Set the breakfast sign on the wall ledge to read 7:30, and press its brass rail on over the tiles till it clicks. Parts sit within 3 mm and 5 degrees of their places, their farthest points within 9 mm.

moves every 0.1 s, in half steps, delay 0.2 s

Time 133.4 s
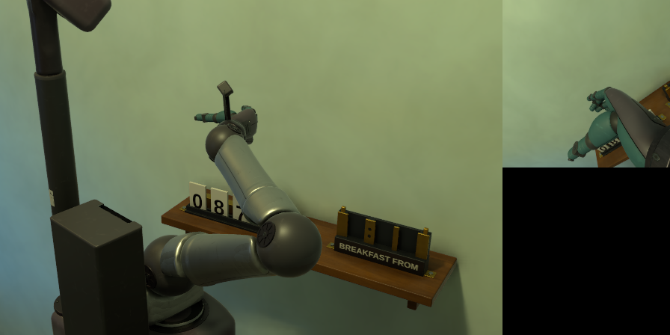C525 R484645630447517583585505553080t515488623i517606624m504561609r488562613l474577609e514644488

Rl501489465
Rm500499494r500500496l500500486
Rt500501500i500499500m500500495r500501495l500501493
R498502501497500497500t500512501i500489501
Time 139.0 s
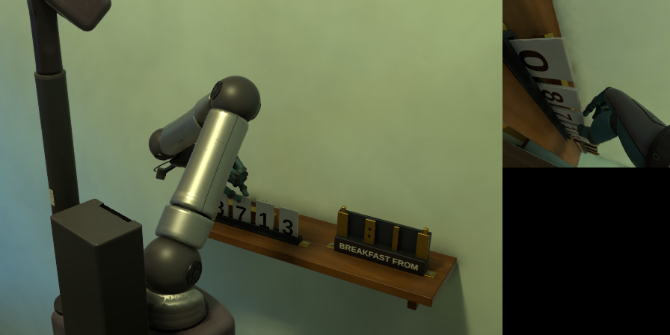C525 R493712658564566462551500586009t515530624i515564625m506543574r490540566l479539559e492625595

R499500496
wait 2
Rt500505500i501495500
hold
Rt500505500i501495500
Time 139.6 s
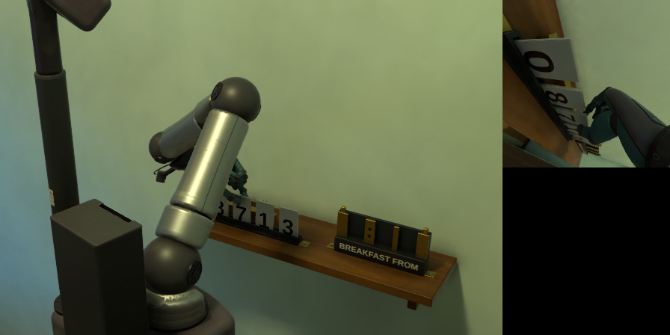C525 R493713658564566462551500586009t515530624i515563625m506543574r490540566l479539559e492625595

Rt500505500i500495500
Rt500504500i500495500
Rt499504500i500495500
Rt500501500
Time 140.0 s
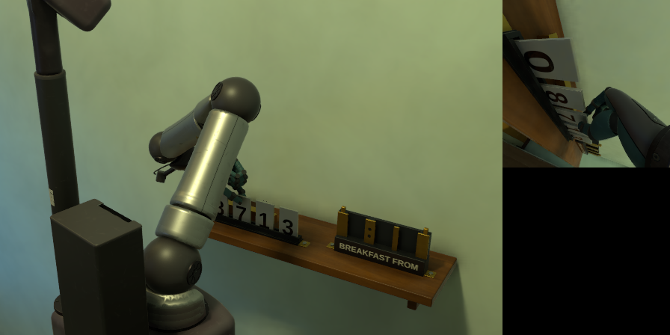C525 R493713658564567462551500586000t515537625i516556626m506543574r490540566l479539559e492625595

Rt501505498i501495498m500500499
Rt501509496i501491496m500500497r500500497l500500498
hold
R501490496t501509497m500500497r500500497l501500497
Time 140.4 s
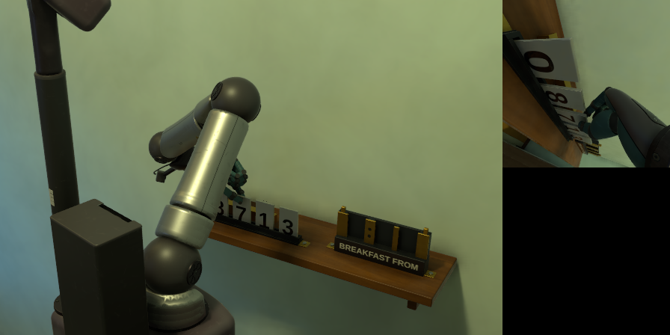C525 R493713658564567462551500586000t515537624i516555626m506543574r490540566l479539559e492625595

R501474496m500500497r500500497l501501497
R499450496m500500497r500500497
R499426498
R501402498m500500497r500500497l500500498
